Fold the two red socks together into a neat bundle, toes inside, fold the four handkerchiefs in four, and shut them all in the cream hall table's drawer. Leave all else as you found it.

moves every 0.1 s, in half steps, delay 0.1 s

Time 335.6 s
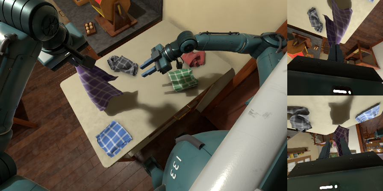C564 R483622342419557486521505402033e603601346 L438579322478592533428507431002e418560243

R455496507509476511500
R456496506509476511500
R456496506509476511500
R455502504507478509500
R456508502506482508497
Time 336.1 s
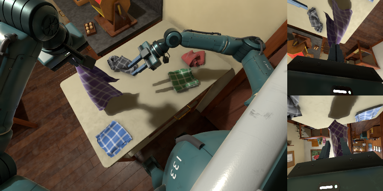C564 R471621343419551471541515410033e590606349 L438579322478592533428507431002e418560243

R457510500506484505500
R459510499505486506500
R459514496505488506500
R461516492504492505500
R462518487501496502500
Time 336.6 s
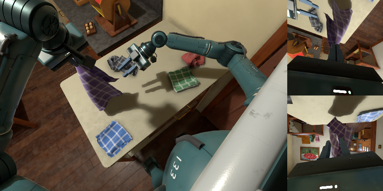C564 R459624343421548462552522418030e576611348 L438579322478592533428507431002e418560243

R465520484
R464522483e470500498
R466520486e472502496
R480512490e482504496
hold
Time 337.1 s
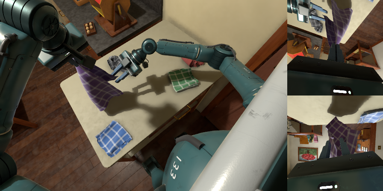C564 R450629339421548461553522418030e567613347 L438579322478592532428507431002e418560243

hold
hold
hold
hold
hold
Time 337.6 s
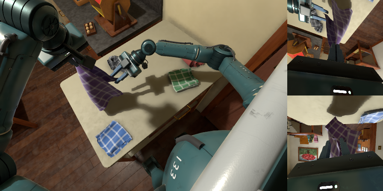C564 R450630338421548462553522418030e567613347 L438579322478592533428507431002e418560243

hold
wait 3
R500500497500500500470
R502500493
hold
hold
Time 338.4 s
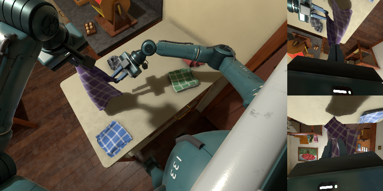C564 R450630338421548462553523418016e567613347 L438579322478592533428507431002e418560243

hold
hold
hold
hold
hold
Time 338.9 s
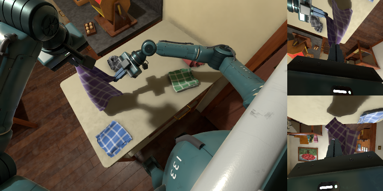C564 R450630338421548462553522418002e567613347 L438579322478592533428507431002e418560243

hold
hold
hold
hold
hold
hold
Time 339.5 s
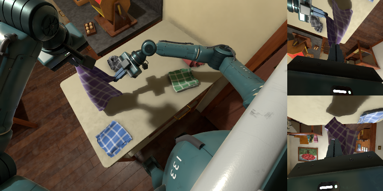C564 R450630338421548462553522418002e567613347 L438579322478592533428507431002e418560243

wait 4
R514490499502500496500 L504498495501510502500
R528480501504500492500 L507496489500520503500
R534476501505502491500 L509494485500526503500
R534476501504502492500 L510494487502526503500
R536478500503500490500 L510496487502526503500
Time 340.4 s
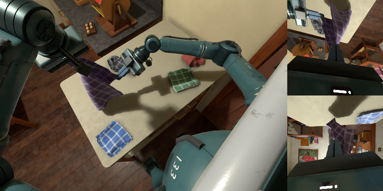C564 R456626338423553464553522418002e571610348 L440578320481591536418506443002e417561241

R534476501503500490500 L510496487501526502500
R533478500505502491500 L509496488501524502500
R532478498505502491500 L509500488502524503500
R533478500503500490500 L510500487501526504500
R533476500503500490500 L511500489500526503500
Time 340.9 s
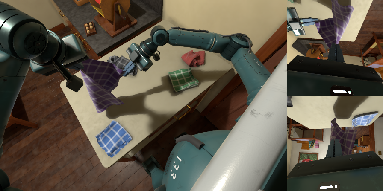C564 R465619338428561467554520418002e577603350 L442577316488590542407505464002e414563237

R533476500503502490500 L511500489501526502500
R532478498504502492500e522470503 L511500489502526503500
R530480499505500491500 L511502489502524503500
R530480499504500489500 L513506490501524502500
R530480499503502490500 L513506490501526502500
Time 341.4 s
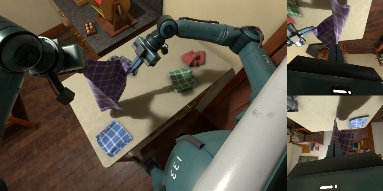C564 R474613338433568470555519419002e583596351 L446578313496589545401503487002e412566233

R532480498504502492500 L513506490501526504500
R532480498503502490500 L511506489501524504500
R532480498504500489500 L513506490502526503500
R529482498504500489500 L513508490501526502500
R529484498504502492500 L513512490501526502500
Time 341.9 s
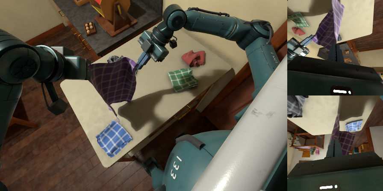C564 R482608338439575474555517418002e587591351 L449579311505588546401500512002e410569231

R529486498504502492500 L515512491501526504500e496506488
R529484498503500490500 L514512492501524504500e497504490
R529484498503500490500 L513512490502524503500e495514494
R528484496504502489500 L513512490501526502500e495518496
R529486495504502489500 L514514492501526502500e495514494
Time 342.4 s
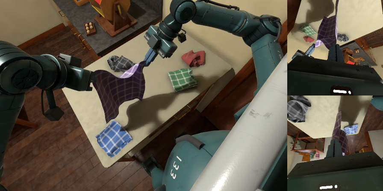C564 R490604337445580477556515418002e590587350 L453583308514588545406497535002e409572228

R529488495504502492500 L515516493502526503500
R528488496504502492500 L517518492501526504500
R528488496503500490500 L515518491500526503500
R528488496503500490500 L515518491501524502500
R528488496504502489500 L515520493502524503500
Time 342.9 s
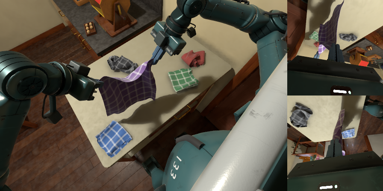C564 R498600336451585481556513418002e593583350 L457587306523588542418494557002e408576228

R528488496504502489500 L515520493502526503500
R526488495503502490500 L517520492500526503500
R525488496504502492500 L518520494500524503500
R526490495504500492500 L518522494502526503500
R526490495503500490500 L518522494502526503500
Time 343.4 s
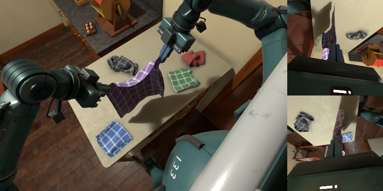C564 R505597335459590485555512417002e595580349 L462593304530588537434491574002e407580228

R524488494503502490500 L515520493501524502500
R515494496502502493500 L510512497501514502500
hold
R500500500
hold
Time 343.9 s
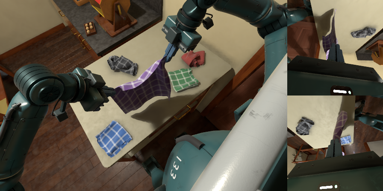C564 R509595334464592487555510417002e596578348 L464596303534588534445489583002e407583229

hold
hold
hold
hold
hold
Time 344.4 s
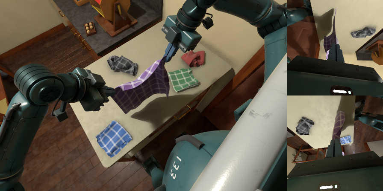C564 R509595334463592487555510417002e596578348 L464596303534588534444489582002e407583229

hold
hold
hold
hold
hold
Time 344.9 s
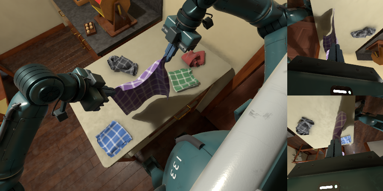C564 R509595334463592487555510417002e596578348 L464596303534588534444489582002e407583229

hold
hold
hold
hold
hold
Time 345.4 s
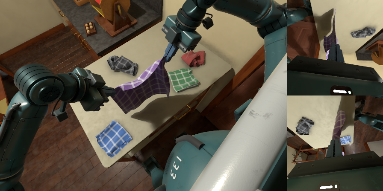C564 R509595334463592487555510417002e596578348 L464596303534588534444489582002e407583229

R502502499502500496500 L500502497499500498500
R504504499504498489500e490486500 L499506496
R504506499505498486500 L498506494498498497500
R504506499505500486500 L498506494
R504506499504500489500 L499504496498500497500
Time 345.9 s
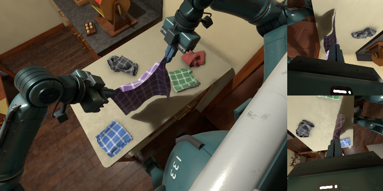C564 R510596334470595490556509418002e594575348 L464597302535588533444491582002e407584228

R506504498504500489500 L501506494498500497500
R506506498505500486500 L499506493499498496500
R506506498505500484500 L499506493499500496500
R506506498505500484500 L499508493498500497500
R506506498505502486500 L501508494498500497500
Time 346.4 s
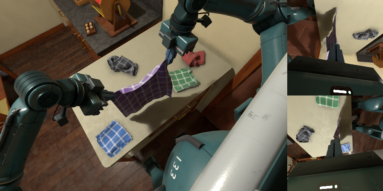C564 R511598333483598494557505418002e589573349 L464599300538587532443494582002e406585226

R503504498503500490500 L500504497498500497500
L499500498
R500500500500500500500
hold
hold
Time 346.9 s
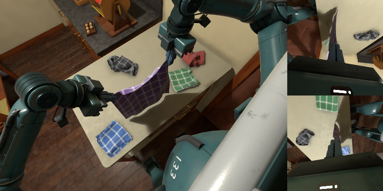C564 R512598333488599496557504418002e587572349 L464599299539587531443497582002e406586225

hold
hold
hold
hold
hold
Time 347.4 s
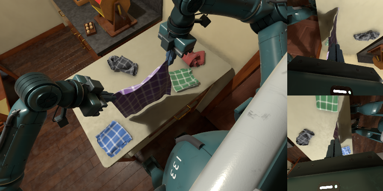C564 R512598333488599496557504418002e587572349 L464599299539587531443496582002e406586225

hold
hold
hold
hold
hold
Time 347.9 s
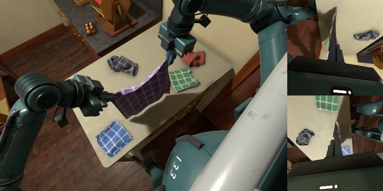C564 R512598333488599496557504418002e587572349 L464599299539587531443496582002e406586225

hold
hold
hold
hold
hold
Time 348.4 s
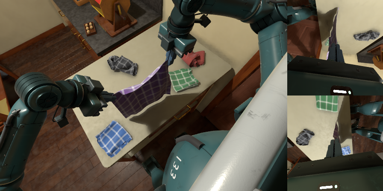C564 R512598333488599496557504418002e587572349 L464599299539587531443496582002e406586225

hold
R501502502 L500502500
R499510506499500498500 L496510505499500498500
R495520509496500495500 L492518509496500498500
R493524513496500495500 L490524510496500498500
R493524513496500495500 L490524510496500498500
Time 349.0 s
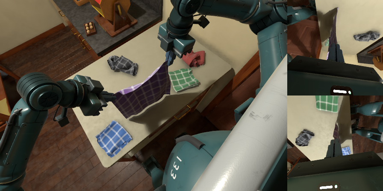C564 R512600334489599495557502418002e586573349 L463601300540587530443498582002e406587226

R491522515 L488522514
R489522519499500496500 L486522518499500498500
R487524523 L486524521498500497500e501506504
R486524521499500498500 L486524521
R486522521498500497500 L486522521497500500500
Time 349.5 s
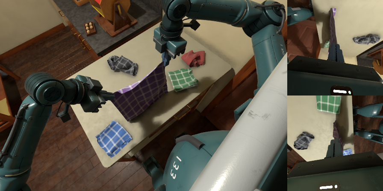C564 R509607339493600493557498418002e584576350 L460608305542587528443501582002e406590227

R486522521 L486522521497500500500
R486522524 L483522524
R484522525499500498500 L481524525499500498500
R482522526 L482522526
R482524526500500497500 L482522526
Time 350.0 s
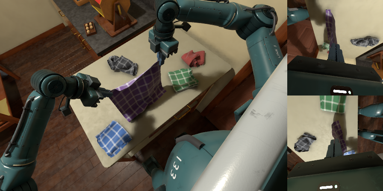C564 R505613345495600492557496418002e580578351 L456614311543587526443504582002e407592230

R482522526 L482522526
R481522525 L482522526
R482522526 L482522526497500500500
R482522526499500498500e484504499 L482522526
R482518526502500499500e482500499 L482520526501500502500
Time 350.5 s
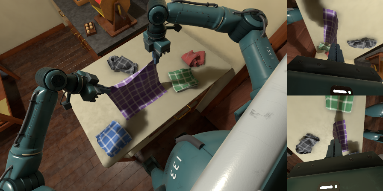C564 R500619352496600492557495418002e575581351 L451620318543587525443505582002e409595234

R482514526503500500500e484504499 L482516526
R482514526504500502500e484504499 L484512525504500502500
R482516526502500503500e484504499 L484514525
R482514526502500503500 L481514525502500503500
R484514525504500502500 L482514526502500503500
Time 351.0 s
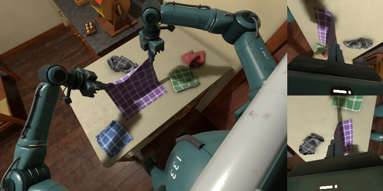C564 R495624359496600494557497418002e570582351 L446624325542587526443503582002e410597238

R484514525 L482514526504498502500
R484514525501500502500 L484514525
R489508516501500502500 L489508516501500502500
hold
hold
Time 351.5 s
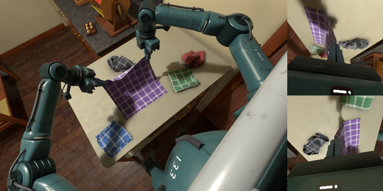C564 R491627366494600496557499418002e566583351 L442628331541587528443500582002e412598242

hold
hold
hold
R503514498505500504500 L505514496505500504500e495502486
R508528494511500507500 L508528494511500507500e490510475
R512534493511498507500 L510532490511500507500e489514470
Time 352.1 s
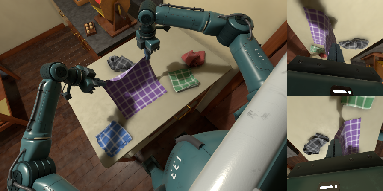C564 R491628365493600498557502418002e567584351 L442629331540587530443498582002e412598241

R511532494511498507500 L511530491511498507500
R511528489512498509500 L513528487512498509500
R513524485512500509500 L515524483513500510500
R515522483512500509500 L515522481511500511500
R514522482513498510500 L515522481511498511500
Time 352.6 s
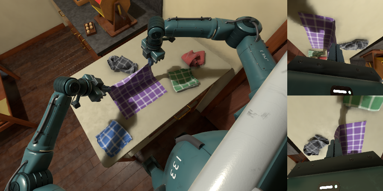C564 R495636363486599508557515419002e577588352 L446637328532586540443484580002e409602233

R514522482513498510500 L515522483510498510500
R515522483512500509500 L515522483510500510500
R513520485511500507500 L514520482509500511500
R512520486511500507500 L514520482509498511500
R511518484511500507500 L513518485509498508500
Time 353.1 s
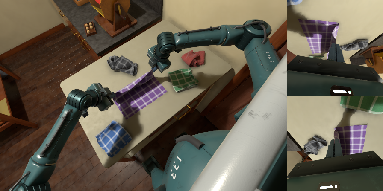C564 R498642358478596519556529422002e586591351 L450643323523585548444471578002e408604227

R511518484511500507500 L512518483509500508500
R511518484511500507500 L512518483509500508500
R513518485512500506500 L512518483509498508500
R513518485512500506500e518504496 L513518485509498508500
R511518484511500507500 L513518485510498510500
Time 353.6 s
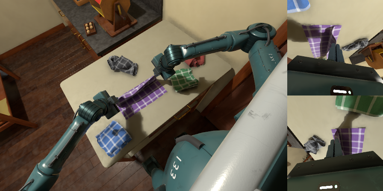C564 R501647354471591529554540426002e591594350 L453648318515582555446460574002e408607222

R511518484511500507500 L512520483510498510500
R512522483511500507500 L512522483510500510500
R512522483512500509500 L512522483510500510500
R512522483512498509500 L514520482510498510500
R512520483512498509500 L512520480509498508500
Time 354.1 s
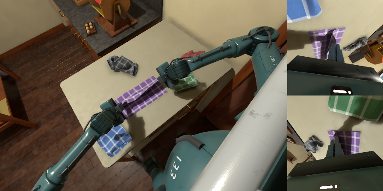C564 R505652349465586538551551431002e595597349 L456653314507577563449448569002e408611217

R512518486511500507500 L512520483509500508500
R507512489506500505500 L507512489506500505500
hold
hold
hold
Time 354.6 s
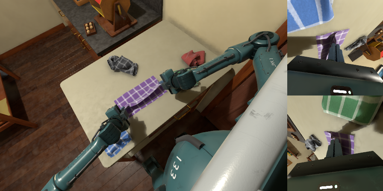C564 R507656346460581544548559435002e598601348 L459657310502573568452441565002e409615214

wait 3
R502502499 L502502499
R503506498 L502506496500498503500
R504508495503502500500 L502508493501496504500
R505508494 L502508493501496504500
R504508492503500500500 L502508493498498504500
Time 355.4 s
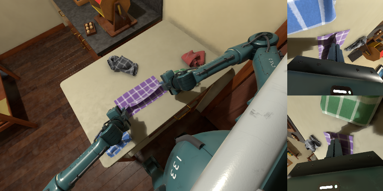C564 R508657345461580545548560435002e598601348 L459658309499573568452440564002e410616215

R502508493503500500500 L504508492498498504500
R502508493 L502508493501498504500
R505508494503500500500 L502508493501498504500
R505508494504502502500 L502506493500498503500
R504508495 L502508493498496504500
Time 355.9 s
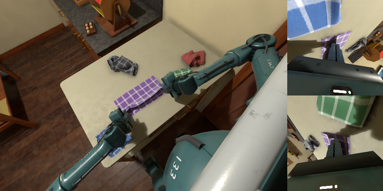C564 R509660344461579547548561437002e598603347 L460660308495573568453438563002e410618215

R501508494503500500500 L502510493499496506500
R502510496503500500500 L504510495501496507500e503506510
R504510495504502502500 L502510496501496507500
R504508495 L502508496499496506500
R502508496503500500500 L502508493498496504500
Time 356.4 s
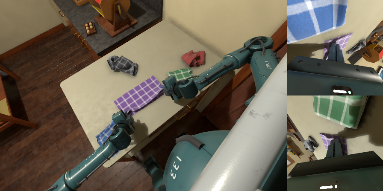C564 R509662342460577550546564438002e598606347 L460663306489573567454436562002e411619217

R502506499503500500500
L500502500
hold
hold
R500496500500500500510 L500498500501500502507
R500494500500500500514 L502496499501500502514
